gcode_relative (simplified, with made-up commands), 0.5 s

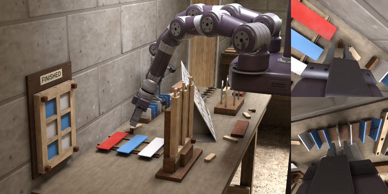R 577 -286 109, -1 0 -100, -1 -100 0, 27. L 570 21 57, 36 17 -92, 40 -92 -1, 30. Base. Camera -176 1761 710, 36 -89 -27, -93 -37 1

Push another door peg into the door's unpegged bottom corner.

T2 G91 G1 X2.5 Y-0.2 Z-11.7 A0.1 B-0.3 C1.1 S30.0
